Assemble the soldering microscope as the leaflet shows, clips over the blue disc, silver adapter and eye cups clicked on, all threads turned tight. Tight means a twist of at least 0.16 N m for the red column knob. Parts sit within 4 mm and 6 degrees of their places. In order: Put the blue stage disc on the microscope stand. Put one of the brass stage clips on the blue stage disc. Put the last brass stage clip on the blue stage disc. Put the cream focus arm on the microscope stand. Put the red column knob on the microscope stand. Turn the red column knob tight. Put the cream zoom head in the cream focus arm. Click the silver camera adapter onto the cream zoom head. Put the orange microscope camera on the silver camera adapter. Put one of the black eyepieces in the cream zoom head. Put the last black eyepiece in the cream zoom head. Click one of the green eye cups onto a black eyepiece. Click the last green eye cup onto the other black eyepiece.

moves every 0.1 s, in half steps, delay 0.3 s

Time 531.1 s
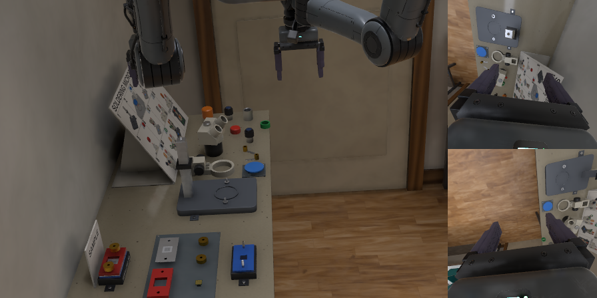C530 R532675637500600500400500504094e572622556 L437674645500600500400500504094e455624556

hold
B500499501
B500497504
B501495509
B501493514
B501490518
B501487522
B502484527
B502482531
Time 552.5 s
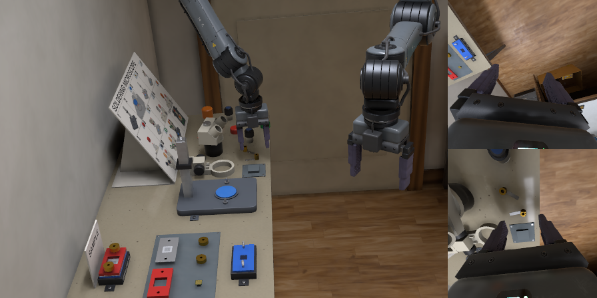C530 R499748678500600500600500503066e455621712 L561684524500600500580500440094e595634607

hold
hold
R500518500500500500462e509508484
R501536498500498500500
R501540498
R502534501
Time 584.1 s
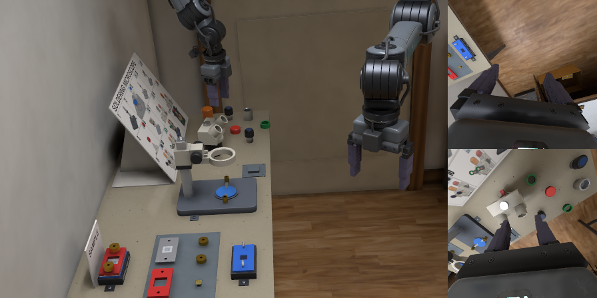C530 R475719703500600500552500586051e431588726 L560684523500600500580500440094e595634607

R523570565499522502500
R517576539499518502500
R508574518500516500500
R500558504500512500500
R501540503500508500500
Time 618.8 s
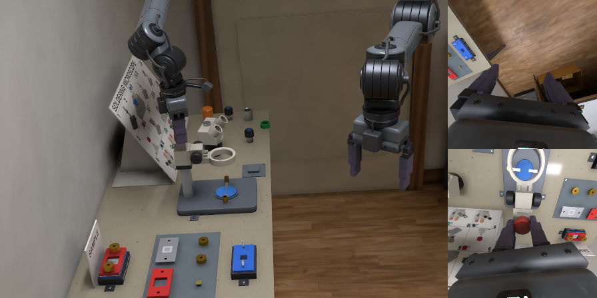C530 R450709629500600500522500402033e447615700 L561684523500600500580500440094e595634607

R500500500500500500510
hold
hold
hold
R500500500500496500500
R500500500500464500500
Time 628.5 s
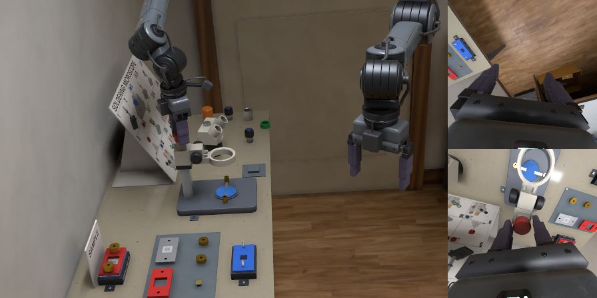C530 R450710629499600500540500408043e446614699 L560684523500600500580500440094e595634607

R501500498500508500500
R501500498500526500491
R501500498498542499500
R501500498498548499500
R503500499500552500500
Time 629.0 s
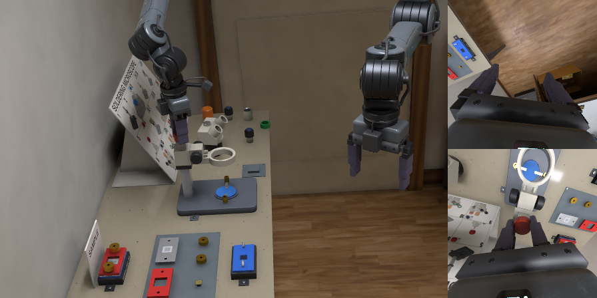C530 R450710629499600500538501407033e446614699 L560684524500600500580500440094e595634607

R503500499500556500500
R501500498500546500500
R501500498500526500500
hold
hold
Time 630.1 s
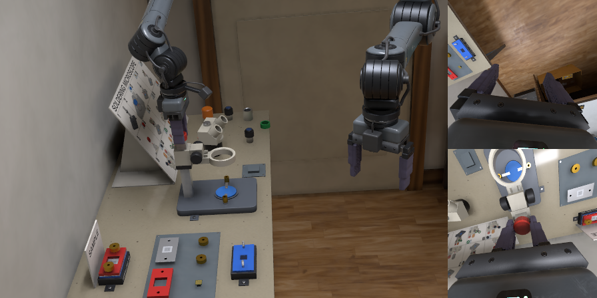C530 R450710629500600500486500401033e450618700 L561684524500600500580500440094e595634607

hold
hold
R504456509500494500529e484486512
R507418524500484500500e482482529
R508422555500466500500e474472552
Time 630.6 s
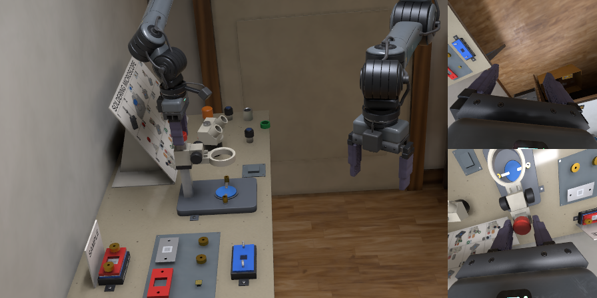C530 R450710629500600500486500401043e450618700 L560684523500600500580500440094e595634607

R520450584501450498500e455450569
R524484600501438498500e455440580
R524512600501436498500e475450582
R527538600501438498500e498468581
R525552594500440500500e508476573
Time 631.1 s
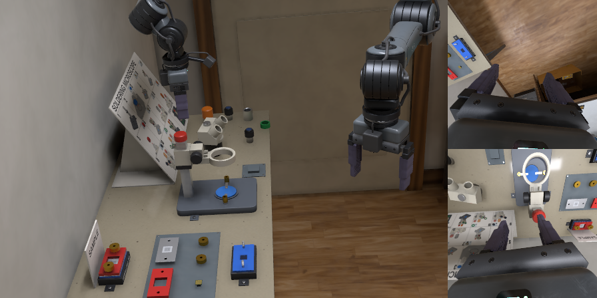C530 R453694642500600500515500401068e443611711 L561684524500600500580500440094e595634607

R523556591500440500500
R521556590500442500500
R521556590500442500500
R522556588500442500500
R518550579500446500500
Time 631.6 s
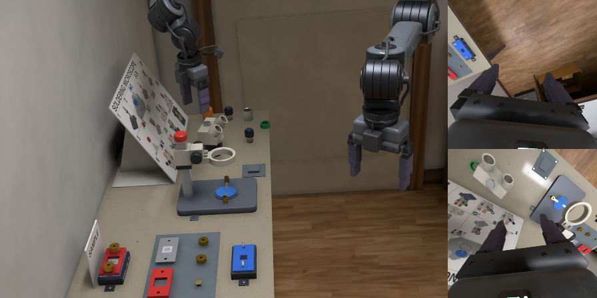C530 R459705666500600500563500422072e441601731 L561684524500600500580500440094e595634607

R516542566500454500500
R513532551498466499500
R508522534500478500500
R504512521500486500500
R502508508
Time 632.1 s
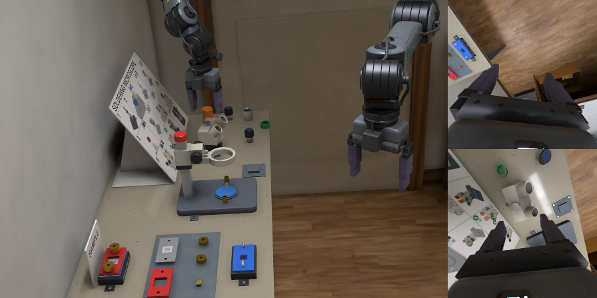C530 R465720690500600501594500466072e443597741 L560684523500600500580500440094e595634607

R502504505500498500500
hold
hold
hold
R498526499
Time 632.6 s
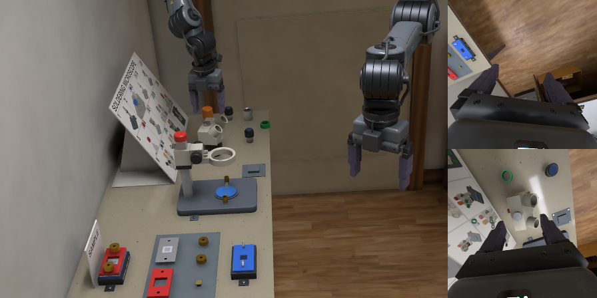C530 R466723694500600500597500474072e443596742 L560684523500600500580500440094e595634607

R498552499
R502562497
R501560498
R498556499
R500548500
R500534500
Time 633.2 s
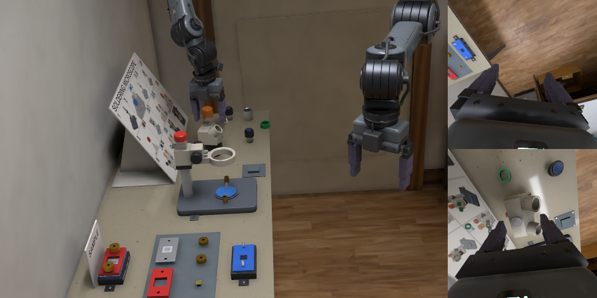C530 R466732694500600500597500474072e447602739 L561684523500600500580500440094e595634607

R499524502
R499514502
R500506500
R500502500
hold
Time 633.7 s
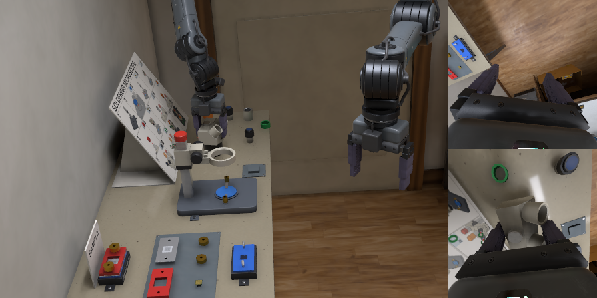C530 R466743694500600500597500474072e452610735 L561684523500600500580500440094e595634607

hold
R500500500500500500460
R500500500500500500460
R500500500500500500460
hold
R500500500500500500460
R500500500500500500490e494498494
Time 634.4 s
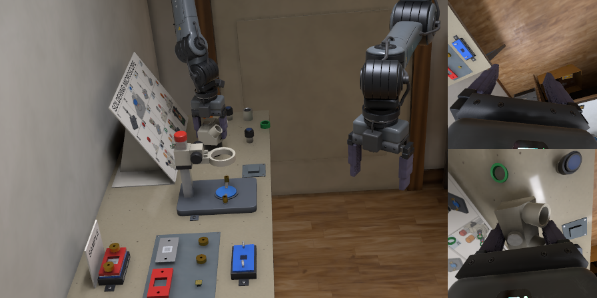C530 R466744694500600500597500474066e452611735 L560684523500600500580500440094e595634607

R501492498500500500490
R505460491500498500490
R509424480
R514414455499496502500
R523428433500494500500
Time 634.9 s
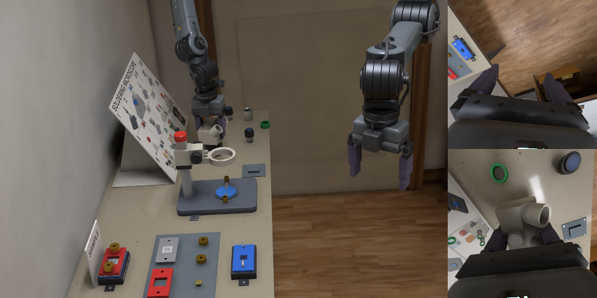C530 R466743693500600500597500474060e451610734 L561684523500600500580500440094e595634607

R533438420500492500500
R531440419500492500500
R531440423500492500500
R531440423500492500500
R531440423500492500500e502524451
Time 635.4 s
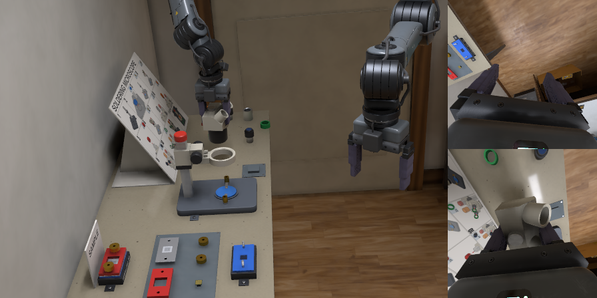C530 R472724678500600501598501480060e446605735 L561684523500600500580500440094e595634607

R529442422500492500500e504528443
R527442419499492502500e509532434
R525446418500492500500e514534425
R511460410500492500500e514530416
R495478406500492500500e503514408
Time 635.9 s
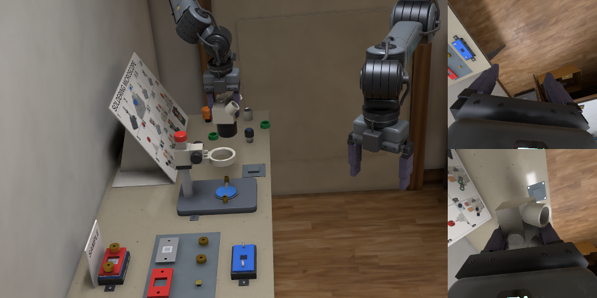C530 R481708658499600501599501487060e447612723 L560684523500600500580500440094e595634607

R480496416500494500500e489496416
R472508432500494500500e492494436
R473512453e499498461
R482510467499498502500e502498476
R487504482499498502500
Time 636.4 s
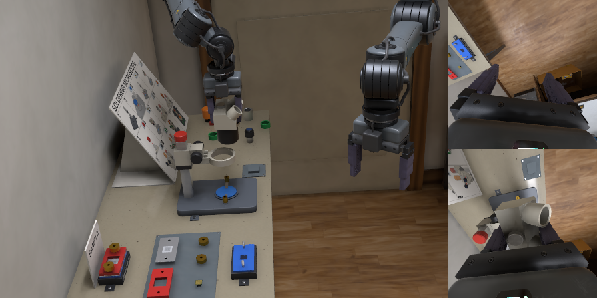C530 R481702635499600501600501494060e449617701 L561684523500600500580500440094e595634607

R492500489
hold
hold
hold
hold
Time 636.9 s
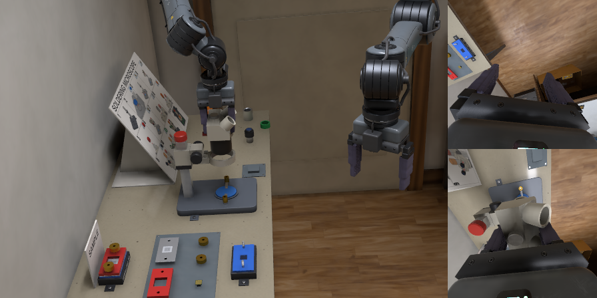C530 R477705628498600500600502496060e449617694 L561684524500600500580500440094e595634607

hold
R498500499
R497504501
R499506502499500497500
R500506500
R498506499
R498506499
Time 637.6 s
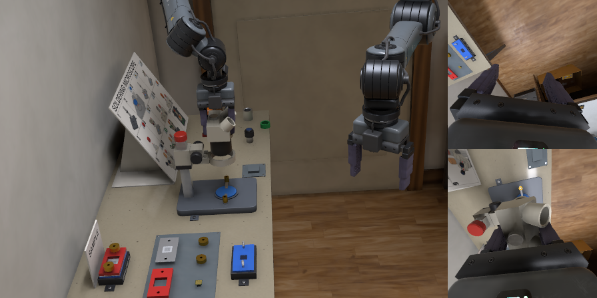C530 R477706628498600500600502496060e449617694 L561684523500600500580500440094e595634607

R498506499
R498506499
R498506499
R500506500
R500506500
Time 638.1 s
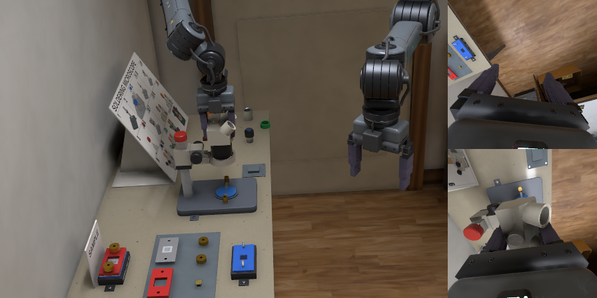C530 R477709628500600500600500496060e450617695 L561684524500600500580500440094e595634607

R498506499
R498506499
R500506500
R500506500
R500506500
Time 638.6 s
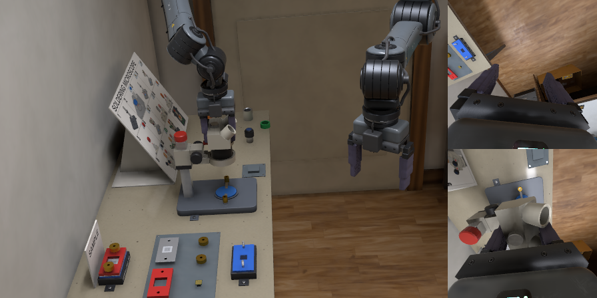C530 R476712628500600500600500496060e450618694 L561684524500600500580500440094e595634607

R498506499
R500506500
R500506500
R500506500
R498506499
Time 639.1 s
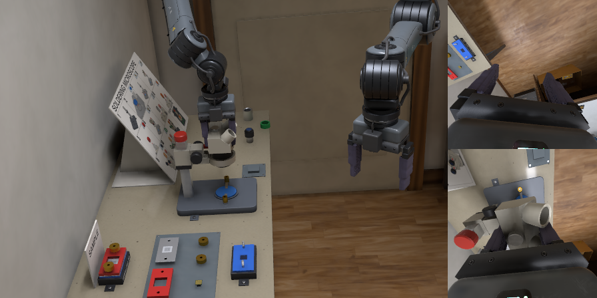C530 R477714628500600500600500496060e451618694 L561684524500600500580500440094e595634607

R498506499
R500504500
R500504500
R498506499
R498506499
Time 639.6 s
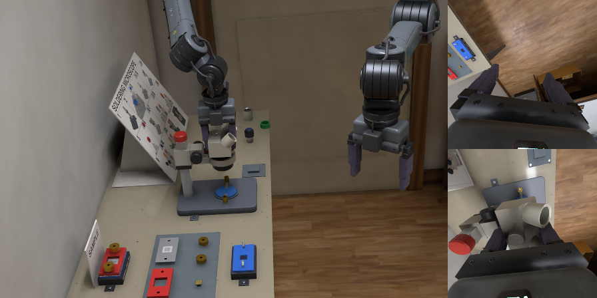C530 R476718628500600500600500496060e452619694 L561684524500600500580500440094e595634607

R500506500
R500506500
hold
R500496500
hold
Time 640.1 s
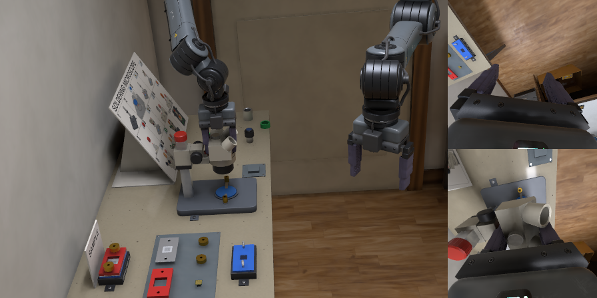C530 R476720628500600500600500496060e453619694 L561684524500600500580500440094e595634607

hold
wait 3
R498500499500500500510
R498500499500500500506
hold
hold
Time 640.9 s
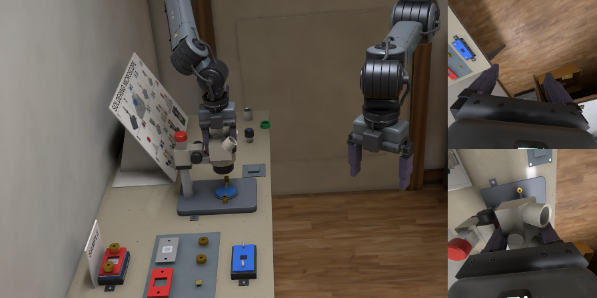C530 R477720628500600500600500496060e453619694 L561684524500600500580500440094e595634607

hold
hold
hold
hold
hold
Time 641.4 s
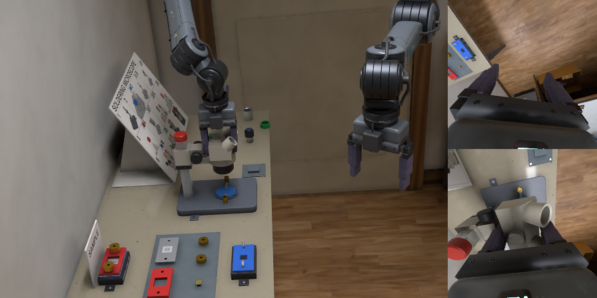C530 R476720628500600500600500496066e453619694 L560684523500600500580500440094e595634607

R502456501
R503414504
R501406514500498500500
R504422534502494501500e467472518
R511454568502492501500e461466538
R513484592502490501500e469472565
R517500605501488498500
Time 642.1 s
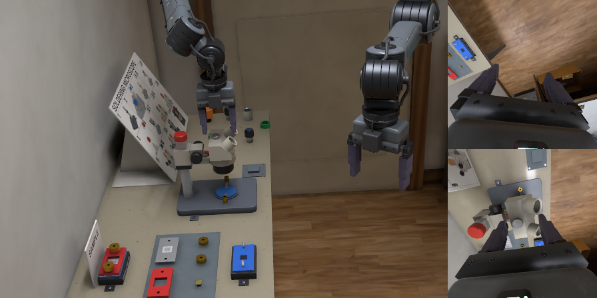C530 R477704630500600499600500497066e449617696 L560684523500600500580500440094e595634607

R518506604501488498500
R515514600500488500500
R515524597500488500500
R515532597500488500500
R514538595500488500500
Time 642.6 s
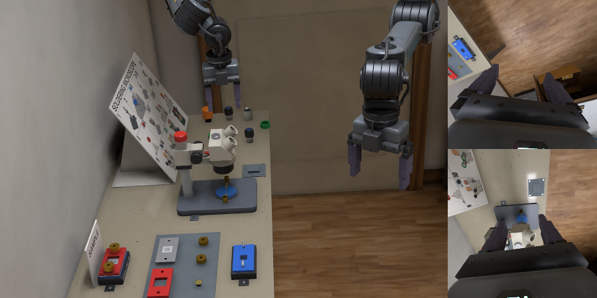C530 R481701656499600500600501508066e442609714 L560684523500600500580500440094e595634607

R515542593500488500500
R513544592500488500500
R513544592498488499500
R514544590498488499500
R514544590500488500500
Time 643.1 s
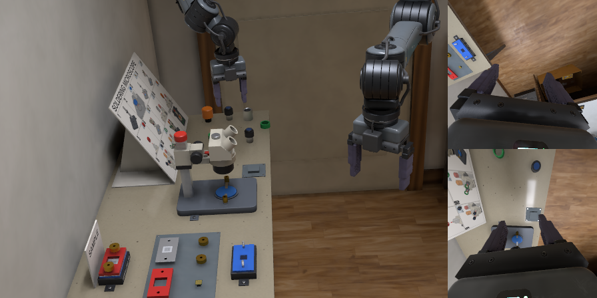C530 R485711682499600501598501519066e442601733 L560684523500600500580500440094e595634607

R514544590500488500500
R514544590498488499500
R514544590498490499500
R514544590500490500500
R514544590500488500500
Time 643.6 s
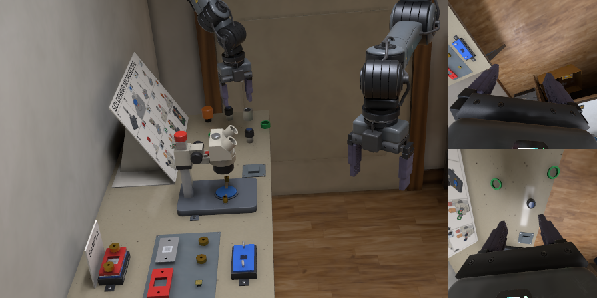C530 R488723707500600500595500530066e444597742 L560684523500600500580500440094e595634607

R514542590500488500500
R514542590500488500500
R514540581500490500500
R511534568499492502500
R508524552499494502500e519518499
